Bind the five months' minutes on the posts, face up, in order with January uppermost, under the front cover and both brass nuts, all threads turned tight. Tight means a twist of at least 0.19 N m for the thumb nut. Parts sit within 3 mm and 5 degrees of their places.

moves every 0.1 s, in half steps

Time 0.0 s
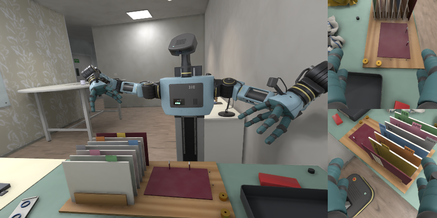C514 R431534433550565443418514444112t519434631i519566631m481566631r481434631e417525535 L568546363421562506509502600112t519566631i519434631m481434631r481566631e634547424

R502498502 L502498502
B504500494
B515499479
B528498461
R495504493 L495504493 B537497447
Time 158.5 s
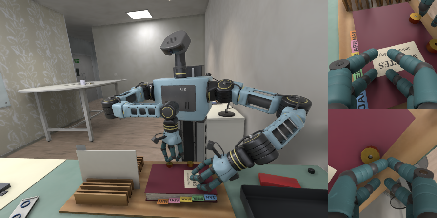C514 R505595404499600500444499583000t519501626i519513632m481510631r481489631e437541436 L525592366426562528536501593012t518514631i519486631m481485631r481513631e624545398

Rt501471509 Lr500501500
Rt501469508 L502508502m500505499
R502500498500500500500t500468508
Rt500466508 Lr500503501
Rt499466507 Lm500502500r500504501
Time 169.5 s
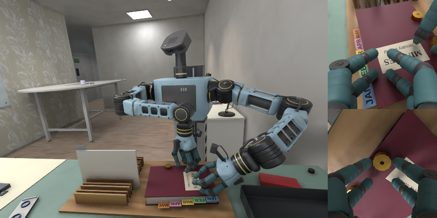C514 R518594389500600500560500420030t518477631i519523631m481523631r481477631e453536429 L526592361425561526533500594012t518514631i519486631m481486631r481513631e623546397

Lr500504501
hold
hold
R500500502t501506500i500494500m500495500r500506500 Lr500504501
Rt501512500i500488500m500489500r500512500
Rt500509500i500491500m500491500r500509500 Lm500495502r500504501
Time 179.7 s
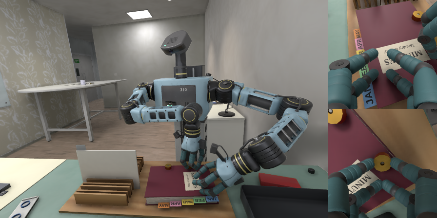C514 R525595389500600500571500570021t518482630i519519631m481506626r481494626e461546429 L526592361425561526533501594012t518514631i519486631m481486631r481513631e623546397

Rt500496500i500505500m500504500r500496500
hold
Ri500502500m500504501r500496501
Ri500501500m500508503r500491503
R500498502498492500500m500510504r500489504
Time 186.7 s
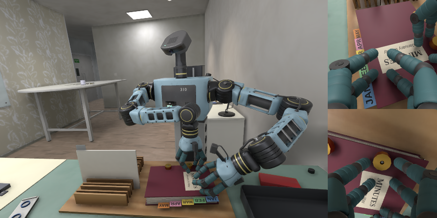C514 R523595388500600500597500523033t519475631i519525631m481520630r481480630e460548430 L526592361425561526533500594012t518514631i519486631m481486631r481514631e623546397

R505498505500452500500m500504501r500496501
R513496508500404500500
R518496513500366500500
R517496519500348500500m500501500r500499500
R514498523500340500500
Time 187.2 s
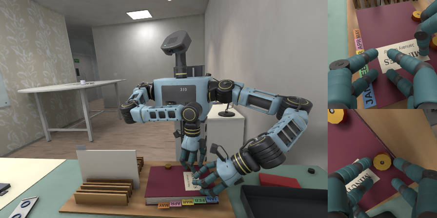C514 R526594390500600500560500580031t519476631i519524631m481523631r481477631e460546429 L526592361425561526533500594012t518514631i519486631m481486631r481514631e623546397

R510498526498338500500
R504498525498336500500 Lr500500501
R497500528500336500500
R492500525500336500500
R488500524500336500500e479494502
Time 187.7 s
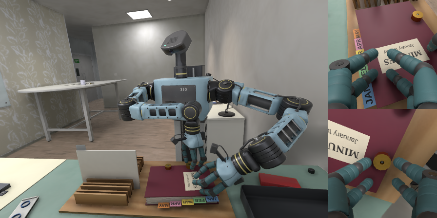C514 R526594394500600500467500594031t519476631i519524631m481523631r481477631e458542429 L526592361425561526533500594012t518514631i519486631m481485631r481514631e623546397

R484500522500336500500e477496504 Lr500501500
R479498517500336500500
R476500512500336500500
R474500508500336500500
R473500501500336500500
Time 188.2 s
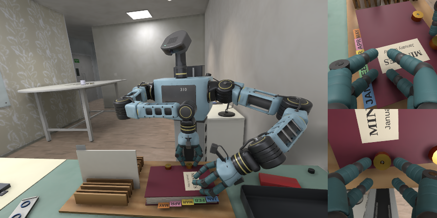C514 R522594397500600500400500503031t519476631i519524631m481523631r481477631e453541430 L526592361425561526533500594012t518514631i519486631m481486631r481514631e623546397

R474500495500336502500
R475498490500336502500
R478500486500336500500
R483500483500336500500
R485500479500336500500
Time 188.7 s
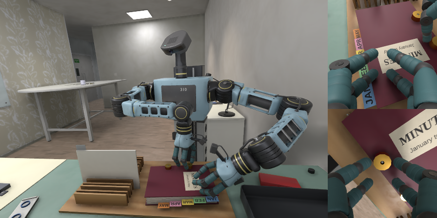C514 R518594394500600500452500412031t519476631i519524631m481523631r481477631e450538430 L526592361425561526533500594012t518514631i519486631m481486631r481514631e623546397

R492502476500336500500 Lm500498501
R498504477500344500500
R499504482500384500500
R500502490500430500500
hold
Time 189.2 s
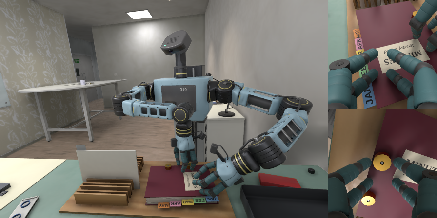C514 R517595391500600500528500404031t519476631i519524631m481523631r481477631e452536430 L526592361425561526533500594012t518514631i519486631m481486631r481514631e623546397

hold
hold
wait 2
Rt500506500i500494500m500495500r500505500
Rt500512500i500488500m500489500r500511500
Rt500511500i500488500m500489500r500511500
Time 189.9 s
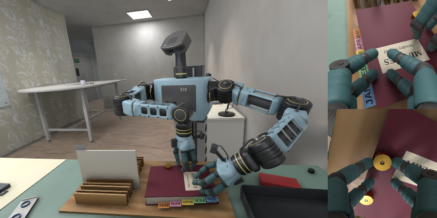C514 R517595391500600500533500406026t519479631i519521631m481521631r481479631e452536430 L526592361425561526533500594012t518514631i519486631m481486631r481514631e623546397

Rt500508496i500487495m500489496r500511496
Rt500520489i500469483m500475485r500525485
Rt500530481i500456468m500465473r500535473 Lr500500501
R500498502500508500500i500457468m500471477
R498498510500548500500t500533481i500455466m500470476r500530476
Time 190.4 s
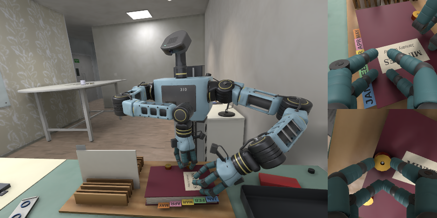C514 R517595391500600500533500405018t519483630i519518631m481505625r481495625e452536430 L526592361425561526533500594012t518514631i519486631m481486631r481514631e623546397

R497498516500596500500m500470477r500530477e493512503 Lr500499500
R500498522500634500500i500455466 Lr500501500
R504498525500654500500 Lr500501500
R510498524500662498500
R514498523500664498500
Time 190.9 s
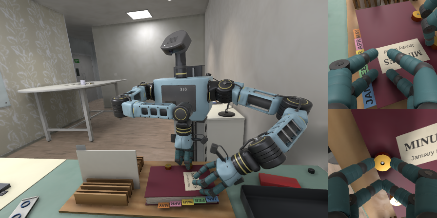C514 R518595394500600500455500411018t519483630i519518631m481505626r481495626e450538430 L526592361425561526533500594012t518514631i519486631m481486631r481514631e623546397

R519498520500664500500
R522498514500664500500 Lm500499501r500499500
R523498508500666500500 Lr500499500
R524498504500666498500 Lr500499500
R525498498500666498500 Lr500499500
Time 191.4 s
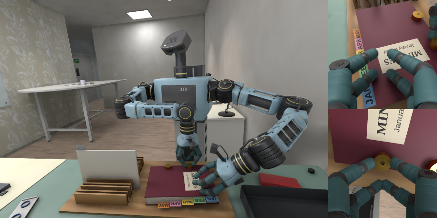C514 R522595397500600500400500499018t519483630i519518631m481505626r481495626e453540430 L526592361425561526533500594012t518514631i519486631m481486631r481514631e623546397

R524496492498664500500e527518497 Lr500499500
R520496487500664500500e527516497 Lr500499500
R517498483500664500500e525516498 Lr500499500
R512498480498664500500e523512498 Lr500499500
R508496477498666500500e518510499
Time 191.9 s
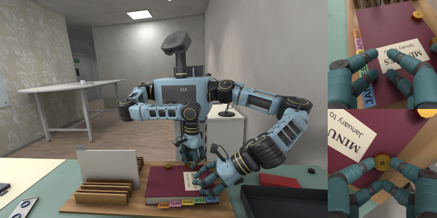C514 R526595394500600500453500589018t519483630i519518631m481505626r481495626e458543429 L526592361425561526533500594012t518514631i519486631m481486631r481514631e623546397

R502496476498666500500e518512499
R496496477500666500500
R492496478500664500500
R485498479500664500500
R482496485500664502500
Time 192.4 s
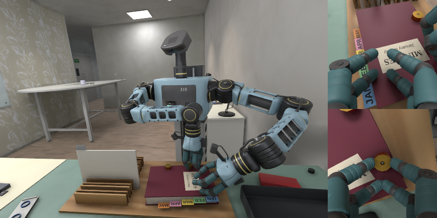C514 R526595389500600500558500582018t519483630i519518631m481505626r481495626e460546429 L526592361425561526533500594012t518514631i519486631m481486631r481514631e623546397

R480496488500656500500t500525488i500463477m500476483r500524483
R483496493500616500500t500509497i500486495m500491496r500509496
R490496498500568500500t500499500i500501500m500501500r500499500
Rt500497500i500503500m500503500r500497500
R498498502t500496500i500504500m500504500r500496500
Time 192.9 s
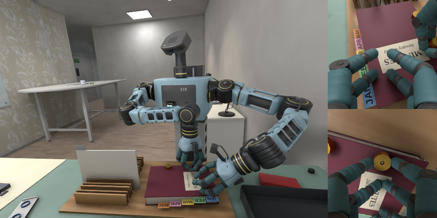C514 R523595388501600500597499525023t519481631i519520631m481507627r481493627e459548430 L526592361425561526533500594012t518514631i519486631m481486631r481514631e623546397

hold
hold
Rm500508502r500492502
Rm500511503r500489503
Rt500499500m500511503r500489503
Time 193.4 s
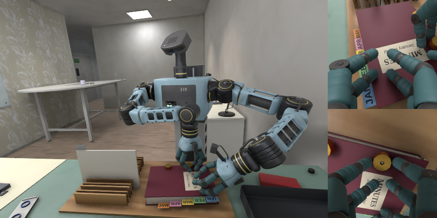C514 R523595388500600500597500522029t519478631i519523631m481515628r481485628e459547430 L526592361425561526533500594012t518514631i519486631m481486631r481514631e623546397

R500500500500492500500i500501500m500508503r500492503
R508498503500452500500
R513496508500404500500m500503501
R518496513500366500500 Lr500499499
R517496519500346500500r500499500
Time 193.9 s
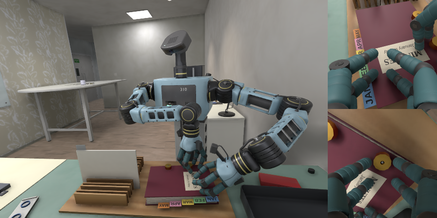C514 R525594388500600500582500557031t519477631i519524631m481523631r481477631e460546429 L526592361425561526533500594012t518514631i519486631m481486631r481514631e623546397

R514498523498338500500e498490498
R510498524498336500500e494492499 L499506504
R503498527500336500500 Lr500500501
R499498526500336500500 L499508504m500498501r500501501
R493498527500336500500
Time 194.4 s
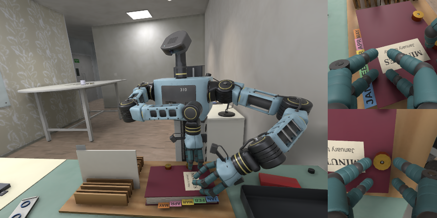C514 R527594393500600500488500599031t519477631i519524631m481523631r481477631e459544429 L526592361425561526533501594012t518514631i519486631m481486631r481513631e623546397

R488500524500334500500
R482500521500334500500
R479500517500334500500
R476500512500336500500
R474500508500336500500 Lr500502501
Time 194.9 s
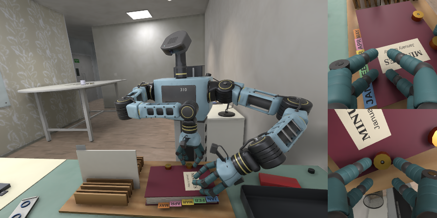C514 R524594397500600500406500534031t519477631i519524631m481523631r481477631e454541429 L526592361425561526533501594012t518514631i519486631m481486631r481513631e623546397

R473500501500336500500 Lm500498501
R474498495500334500500
R475500490500334500500
R478500486500334500500
R483500481500334500500 Lr500503501
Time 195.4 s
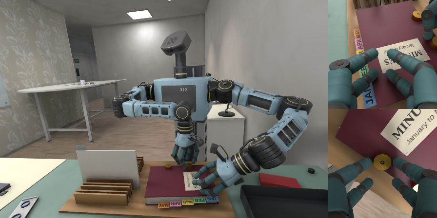C514 R519594396500600500427500431031t519477631i519524631m481523631r481477631e451538430 L526592361425561526533500594012t518514631i519486631m481486631r481513631e623546397

R487500480500334500500
R492502476500334500500
R498504477498342500500 Lm500497501
R499502482498384500500
hold
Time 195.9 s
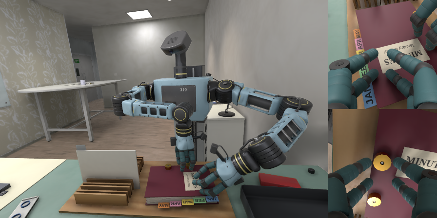C514 R517595391500600500523500403031t519477631i519524631m481523631r481477631e451536430 L526592361425561526533500594012t518514631i519486631m481486631r481513631e623546397

R500500498500470500500 Lr500504501
R500500500
hold
hold
hold
Rt500505500i500493499m500495500r500506500
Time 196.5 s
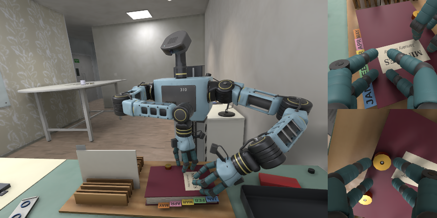C514 R518595391500600500535500406031t519477631i519524631m481523631r481477631e452536430 L526592361425561526533500594012t518514631i519486631m481486631r481513631e623546397

Rt500511500i500487499m500488500r500512500 Lr500504502
Rt500511500i500489500
Rt500507497i500488495m500489495r500511495 Lr500505502
Rt500519490i500469483m500475485r500525485
Rt500529482i500456467m500465472r500535472
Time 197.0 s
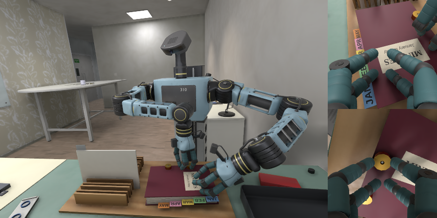C514 R518595391500600500535500406020t519482631i519518631m481506627r481494627e452536430 L526592361425561526533500594012t518514631i519486631m481486631r481513631e623546397

R499500504500508500500t500529482i500456467m500471476r500530476
R498498510500548500500t500532482i500455466m500470476r500531476e498512502
R497498518500596500500m500470477e493514503 Lr500506502
R500498524500634500500
R504498525500654500500
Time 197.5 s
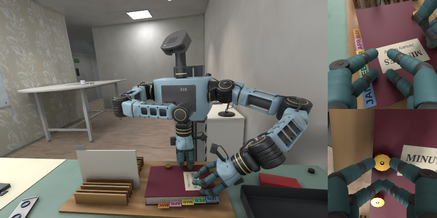C514 R517595392500600500508500400018t519483629i519517631m481505626r481496626e451538430 L526592361425561526533500594012t518514631i519486631m481486631r481513631e623546397

R510498526500662500500 Lm500496502
R514498523500664498500 Lr500506502
R519498520500666498500
R522498516500666498500
R525498510500666498500 Lr500506502
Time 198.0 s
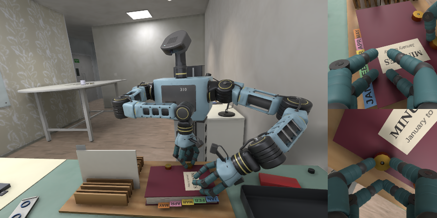C514 R520595396500600500411500455018t519483629i519517631m481505626r481496626e451540430 L526592361425561526533500594012t518514631i519486631m481486631r481514631e623546397

R526498505500666500500
R525498498500666500500
R524498492500666500500
R520498487498664498500e527520497 Lr500507502
R517498483498666498500
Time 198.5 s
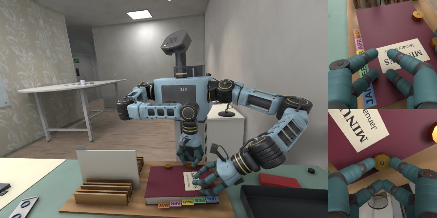C514 R525595396500600500420499560018t519483629i519517631m481505626r481496626e456542429 L526592361425561526533500594012t518514631i519486631m481486631r481514631e623546397

R514498480498666498500
R508498477500666500500 Lm500495501
R502498476500664500500
R496498475500664500500
R490498476498664500500
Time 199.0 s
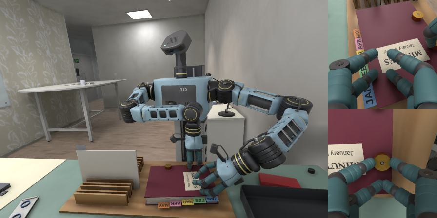C514 R527595391500600500517500599018t519483629i519517631m481505626r481496626e460545429 L526592361425561526533500594012t518514631i519486631m481486631r481514631e623546397

R485498479498666500500
R481498482500666502500
R480498486500658500500t500524489i500463477m500476483r500524483
R483498493500616500500t500509497i500486494m500491495r500509495e497516504
R488498498500568500500t500499500i500501500m500501500r500499500e500512502 Lm500495502
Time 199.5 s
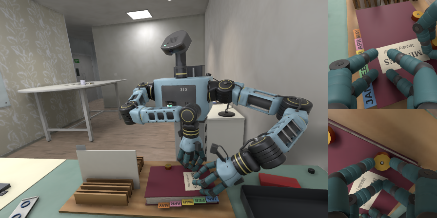C514 R524595388500600500594500535019t519482630i519518631m481505626r481495626e460547430 L526592361425561526533500594012t518514631i519486631m481486631r481514631e623546397

Rt500497500i500503500m500503500r500497500
R498498500t500496500i500503500m500504500r500496500
hold
Rt500500499
Rt500501500i500502500m500508502r500491502 Lr500508502
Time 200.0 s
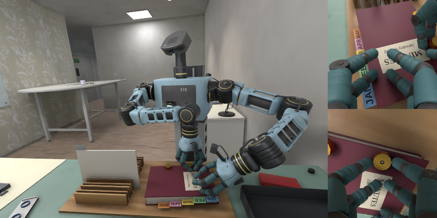C514 R523595388500600500598500522027t519478630i519522631m481510626r481491626e460548430 L526592361425561526533500594012t518514631i519486631m481486631r481514631e623546397

R500500502500492500500t500500501m500510504r500489504
R507498505500454500500t500498501m500510504r500489504
R513496508500408500500t500498501m500508503r500492503
R518496513498372500500
R517496517498352500500
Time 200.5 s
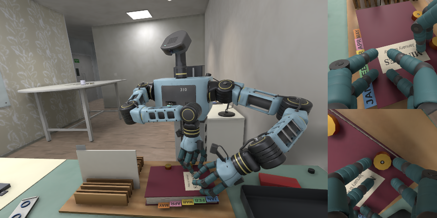C514 R525594389500600500577500563030t519477631i519523631m481522631r481478631e460546429 L526592361425561526533500594012t518514631i519486631m481486631r481514631e623546397

R514498523500346500500r500498500
R510498524500342502500m500501500
R504498525500342500500 Lr500507502
R499500526500342500500
R494500525500342500500e484492501 Lm500494502
